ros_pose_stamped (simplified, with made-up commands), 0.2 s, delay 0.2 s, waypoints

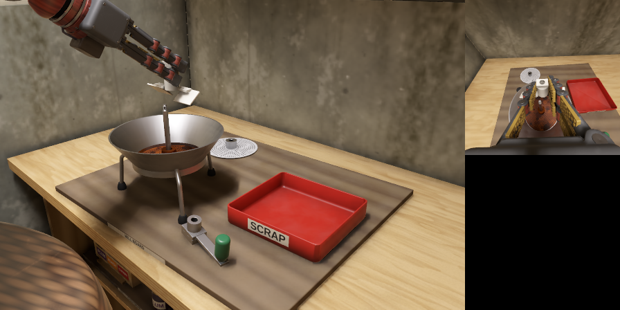R 568 73 259, 75 -30 -59, -38 -93 0, 25. Camera -39 -300 405, 84 35 -40, 38 -93 -2
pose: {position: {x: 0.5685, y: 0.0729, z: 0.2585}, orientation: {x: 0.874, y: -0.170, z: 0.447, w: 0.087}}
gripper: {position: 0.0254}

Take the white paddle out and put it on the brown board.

pose: {position: {x: 0.5933, y: 0.0302, z: 0.2479}, orientation: {x: 0.869, y: -0.195, z: 0.445, w: 0.096}}
gripper: {position: 0.0140}
